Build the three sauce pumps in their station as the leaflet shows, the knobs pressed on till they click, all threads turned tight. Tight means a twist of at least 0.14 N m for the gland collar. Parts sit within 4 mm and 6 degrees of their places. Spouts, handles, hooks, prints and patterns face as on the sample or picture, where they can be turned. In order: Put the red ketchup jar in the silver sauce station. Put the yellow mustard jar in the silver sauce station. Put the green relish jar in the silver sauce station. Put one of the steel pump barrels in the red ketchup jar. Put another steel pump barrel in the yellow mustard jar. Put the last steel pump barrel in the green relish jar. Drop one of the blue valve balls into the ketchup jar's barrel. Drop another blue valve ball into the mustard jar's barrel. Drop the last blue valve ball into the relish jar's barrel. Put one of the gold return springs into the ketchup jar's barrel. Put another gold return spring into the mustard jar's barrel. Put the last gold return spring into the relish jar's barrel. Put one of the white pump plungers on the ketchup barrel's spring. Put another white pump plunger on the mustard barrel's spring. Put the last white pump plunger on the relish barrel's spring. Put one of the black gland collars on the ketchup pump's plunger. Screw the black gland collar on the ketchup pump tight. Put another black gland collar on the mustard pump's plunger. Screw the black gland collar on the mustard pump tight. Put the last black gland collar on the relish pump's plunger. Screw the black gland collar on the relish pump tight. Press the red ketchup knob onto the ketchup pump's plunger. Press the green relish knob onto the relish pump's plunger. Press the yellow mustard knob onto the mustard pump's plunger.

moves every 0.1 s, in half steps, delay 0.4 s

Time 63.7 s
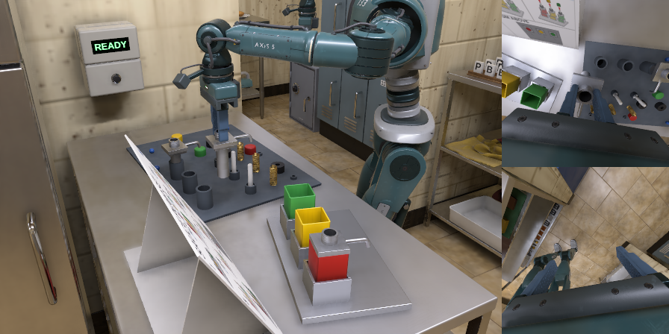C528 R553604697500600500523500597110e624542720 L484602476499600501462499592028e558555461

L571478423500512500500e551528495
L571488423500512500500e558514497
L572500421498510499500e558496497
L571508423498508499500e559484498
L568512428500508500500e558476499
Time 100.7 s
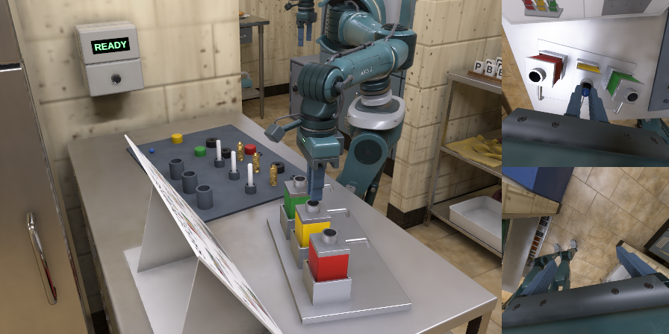C528 R555604732500600500537500593110e629542745 L529614430498600500484499599014e576559489

L498514504
L499512502
L500508500
L500504500
hold
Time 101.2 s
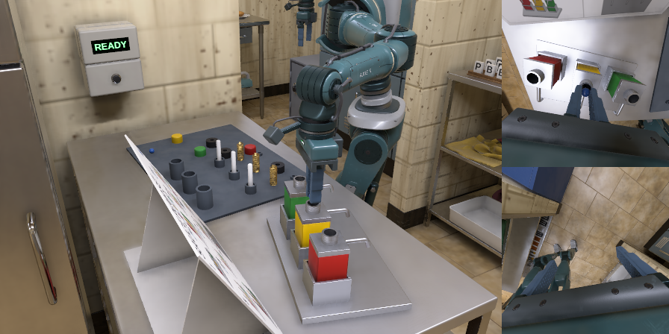C528 R555604732500600500537500593110e629542745 L528615430498600500485500599014e576559489

hold
hold
L500500500500500500510
L500500500500500500508
hold
hold
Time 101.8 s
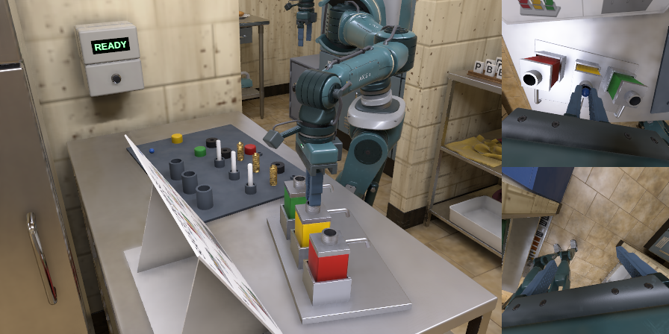C528 R555604732500600500537500593110e629542745 L528617431498600500485500599014e576560489

hold
hold
hold
hold
hold
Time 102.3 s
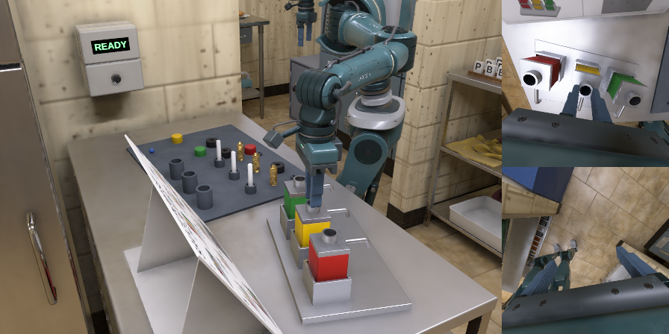C528 R555604732500600500537500593110e629542745 L528617431498600500484500599022e576560489

hold
hold
hold
L486488514
L470478531500500500511
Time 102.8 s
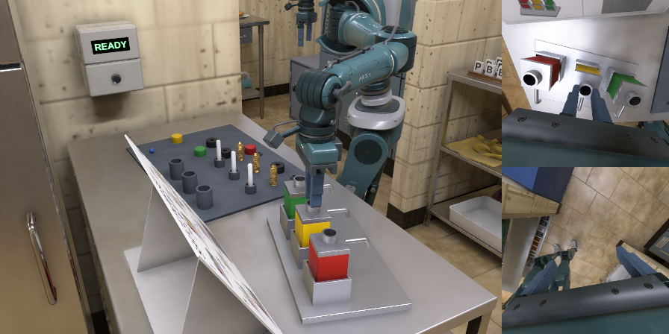C528 R555604732500600500537500593110e629542745 L528617431498600500485500599022e576560489

L450478553
L437484569
L429492579
L427502583
L427510583
L429516583
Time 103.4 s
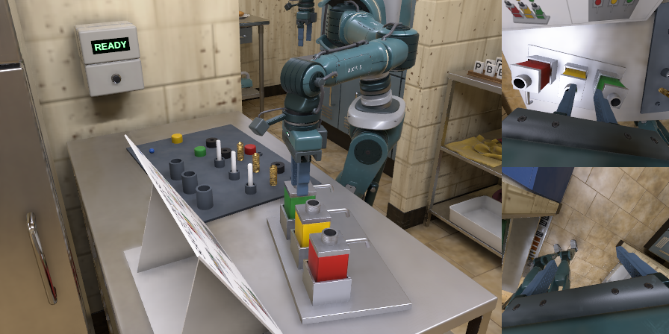C528 R556604732500600500537500593110e629542745 L520613439498600500485500599033e577558489

L431520584502498501500
L431520584
L432520582e455506499
L432518582e446506500
L431518584e445502501
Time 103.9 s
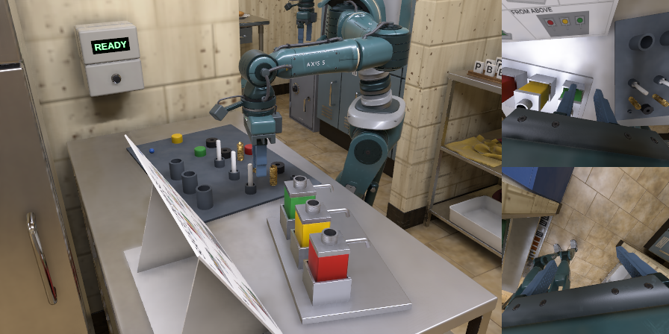C528 R555604732500600500537500593110e629542745 L501615461499600500484500599033e573558488

L433520585e438504505
L436522584
L434520583
L435520586
L434518588
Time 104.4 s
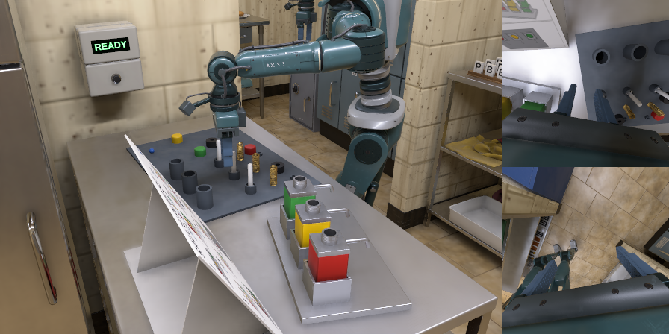C528 R555604732500600500537500593110e629542745 L483620483499600500484499599033e560559488

L435520586
L436520584503498499500
L436520584
L435520586
L435518586499500502500
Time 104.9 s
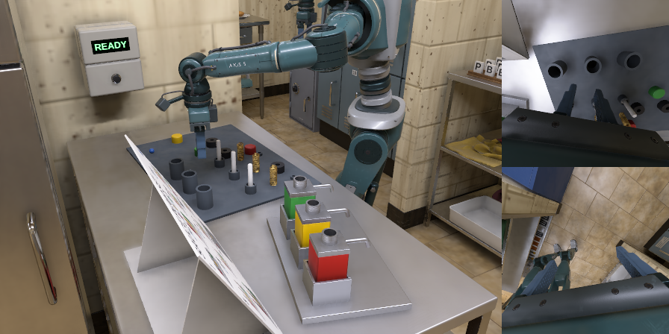C528 R555604732500600500537500593110e629542745 L465625506499600500484499599033e541558492

L435518586e422502554
L435520586
L432518587
L435520586
L435520586
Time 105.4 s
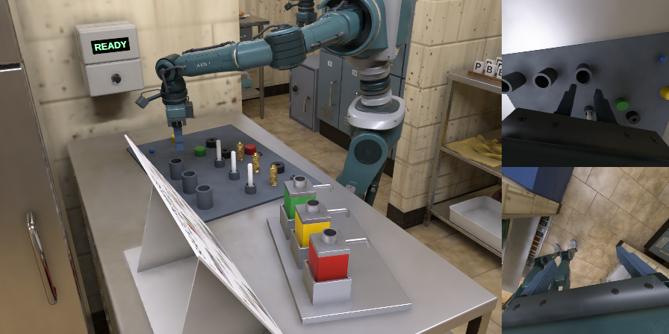C528 R555604732500600500537500593110e629542745 L448630529500600501483499598033e519560502

L436520584
L438518578
L448514563
L462510545
L480506522
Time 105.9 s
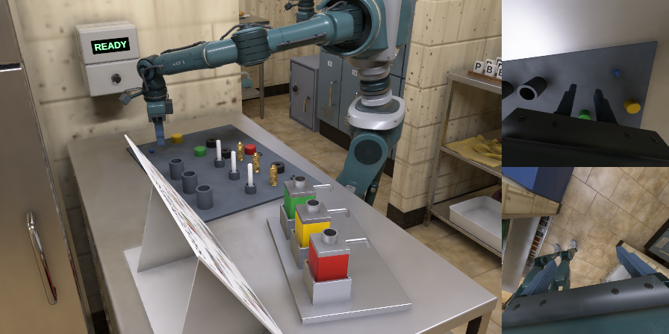C528 R555604732500600500537500593110e630542745 L430636552500600501482499598033e500562522

hold
hold
hold
hold
hold
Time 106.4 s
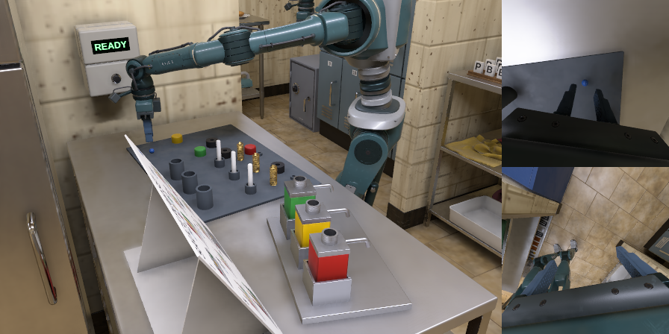C528 R555604732500600500537500593110e630542745 L420638565500600501482499598033e491567543

L502514501
L502530501
L502544501e498516514
L502546501
L502538501
L500526500
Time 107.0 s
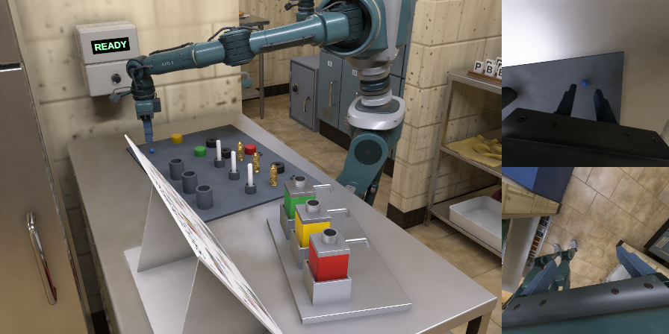C528 R556604732500600500537500593110e630542745 L420639565499600501482499598033e491568542

hold
L500504500
hold
L500500500500500500478
hold
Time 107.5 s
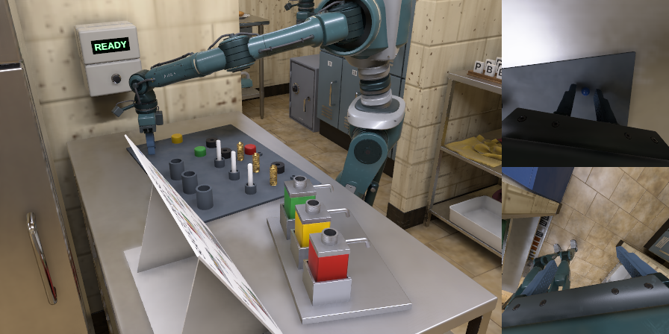C528 R555604732500600500537500593110e629542745 L421649565499600501482499598033e491572546

hold
hold
hold
hold
L500500500500500500496
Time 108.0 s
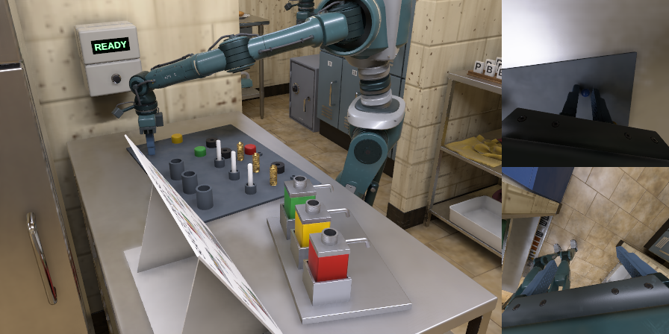C528 R555604732500600500537500593110e629542745 L421650565499600501482498598018e491573546

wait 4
L513486484
L531470467
L547454448
L560446438
L565438431
L565438430e562460406
L568442428
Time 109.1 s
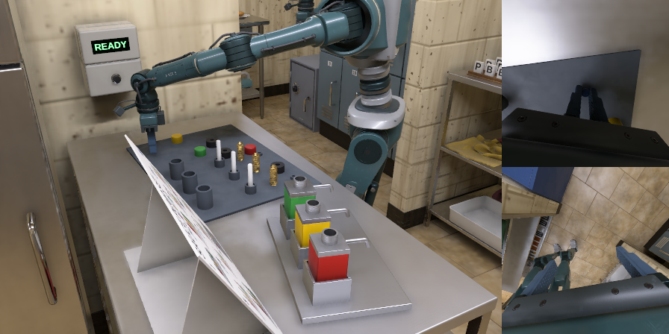C528 R555604732500600500537500593110e629542745 L424647562499600501483499598014e492570539

L571450425
L572458424
L573466422
L576472419
L577478417
